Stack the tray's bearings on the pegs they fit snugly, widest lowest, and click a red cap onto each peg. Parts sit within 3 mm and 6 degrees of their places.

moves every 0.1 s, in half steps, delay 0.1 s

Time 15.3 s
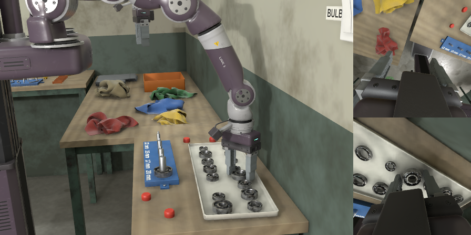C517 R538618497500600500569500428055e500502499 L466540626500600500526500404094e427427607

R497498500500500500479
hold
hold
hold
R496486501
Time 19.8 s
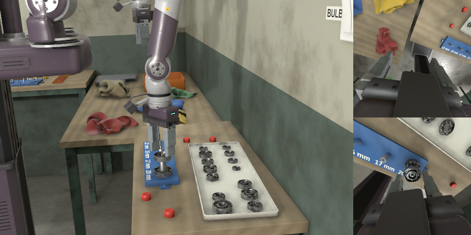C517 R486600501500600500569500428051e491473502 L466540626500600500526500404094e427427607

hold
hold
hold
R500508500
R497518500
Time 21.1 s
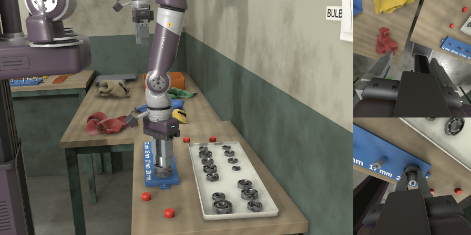C517 R486608501500600500569500427027e493482501 L466540626500600500526500404094e427427607

hold
R502500499
hold
hold
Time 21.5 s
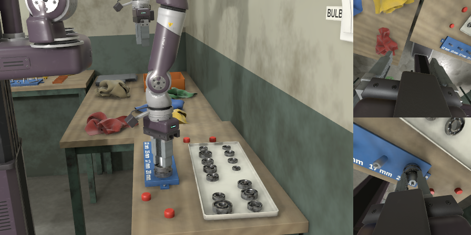C517 R485608501500600500569500428027e493481502 L466540626500600500526500404094e427427607

R502494499500500500528
R503460495
R510428487499498498500
R526440462499494498500
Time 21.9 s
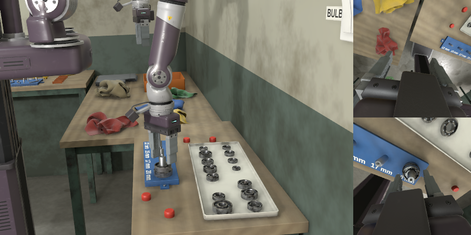C517 R487602500500600500569500428055e492478501 L466540626500600500526500404094e427427607

R542472438500488500500
R553498426500486500500
R556514423498486501500
R555522426500484500500e497530447 Le501500502
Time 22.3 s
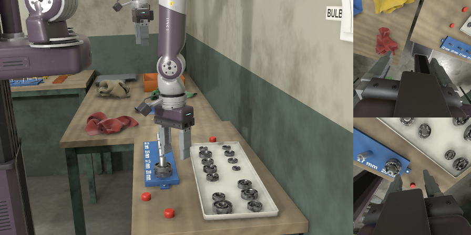C517 R496598487500600500575500434055e490470490 L466540626500600500526500404094e427427607

R554524428500484500500e495538451 Le501500502
R552526429500486500500
R549530429499486498500
R551534427499484498500
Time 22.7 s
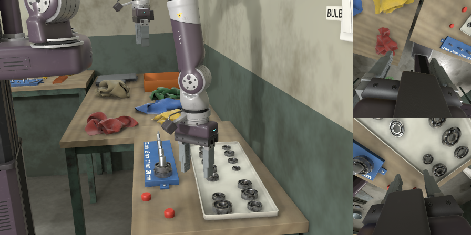C517 R509604471500600501582501443055e490478479 L466540626500600500526500404094e427427607

R551534430499484498500
R544530441499486498500
R535524454499486498500
R518512474
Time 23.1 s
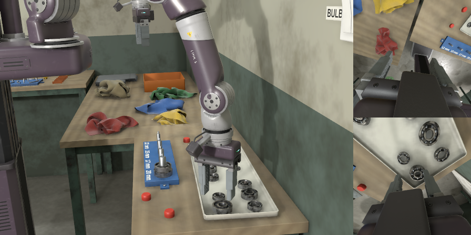C517 R519611457500600501588501453055e492490470 L466540625500600500526500404094e427427607

R503502492
hold
hold
hold
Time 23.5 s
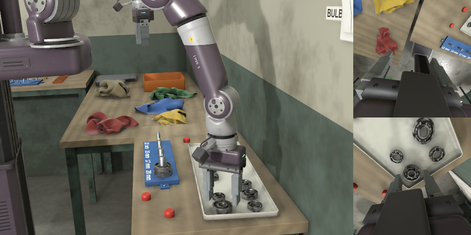C517 R521612454500600500589500455055e492493469 L466540626500600500526500404094e427427607

hold
R500510503
R498522504
R497522503
R498516501
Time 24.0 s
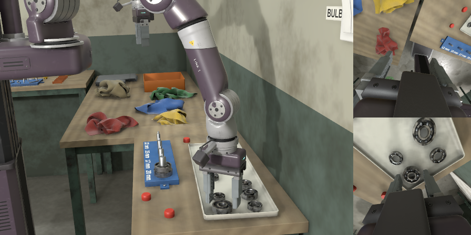C517 R521615455500600500589500455055e492496469 L466540626500600500526500404094e427427607

R497508503
R498500501
R497498500
hold
R498498501500500500479
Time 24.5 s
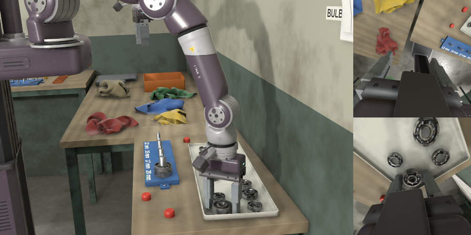C517 R521618455500600500589500455055e492498469 L466540626500600500526500404094e427427607

R498498501
hold
hold
R498494501
R495474504
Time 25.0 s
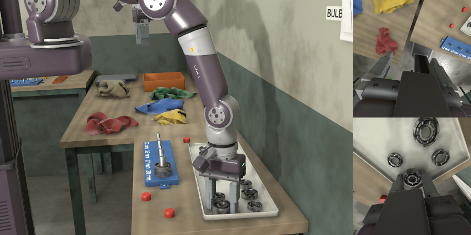C517 R521618455500600500589500455046e492498469 L466540626500600500526500404094e427427607

R492450512
R477438538500502500500
R461436565500506500500
R454448582500508500500
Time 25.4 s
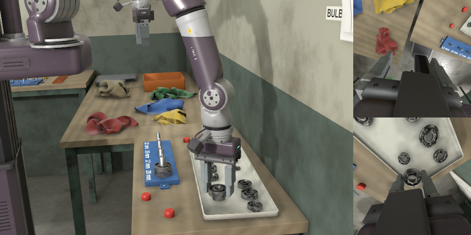C517 R518607460501600500589499454046e491488471 L466540625500600500526500404094e427427607

R449462588501508502500
R447472592501508502500
R446480594501508502500
R446486594501508502500
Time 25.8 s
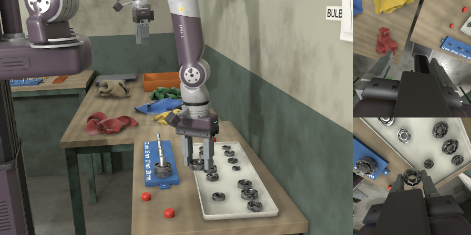C517 R507600480501600499586499448046e490475483 L466540626500600500526500404094e427427607

R446488594501508502500
R445492592501508502500
R444496595501508502500e496496585 Le501500502
R447502595501508502500
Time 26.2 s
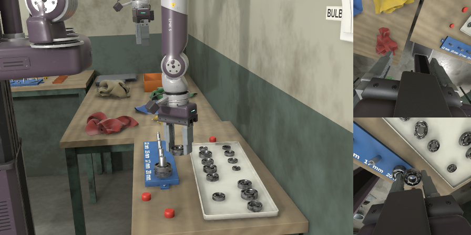C517 R495598500501600500582499443046e489471499 L466540626500600500526500404094e427427607

R449506591500508500500
R454508576500508500500
R464506557503506500500
R478504529503504500500
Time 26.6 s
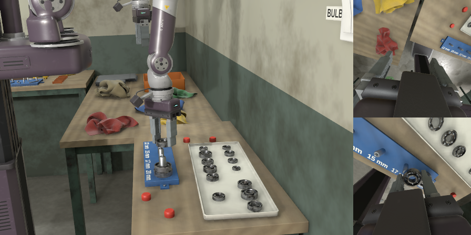C517 R486599519501600499579499438046e487472519 L466540626500600500526500404094e427427607

hold
R497500500
hold
R497500500
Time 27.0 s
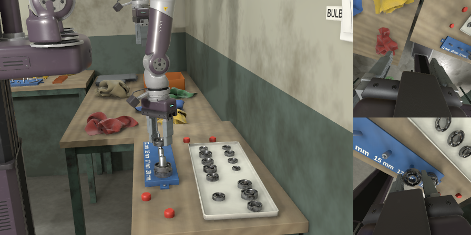C517 R484600521501600500578499437046e485473522 L466540626500600500526500404094e427427607

R497508500
R497518500
R499518498
R499516498
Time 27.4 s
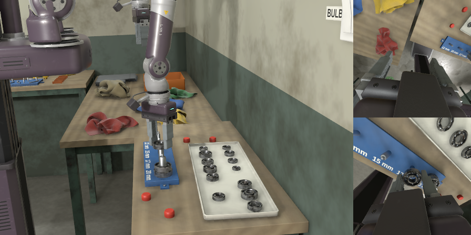C517 R484603521500600500578500437046e486475523 L466540626500600500526500404094e427427607

R499512498
R499510498
hold
R497506500
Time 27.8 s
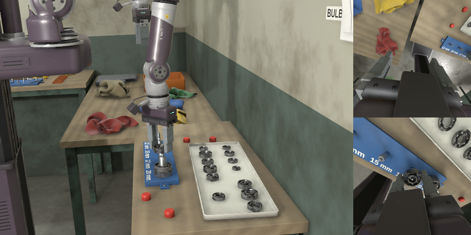C517 R484605521501600500578499437046e487478523 L466540626500600500526500404094e427427607

hold
hold
R499520498
R499534498
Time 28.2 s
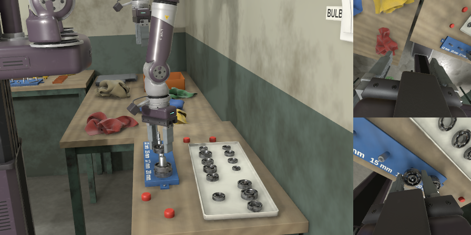C517 R484606521501600500578499437046e487478523 L466540626500600500526500404094e428427607

R499542498
R499544498
R499530498
R497520500
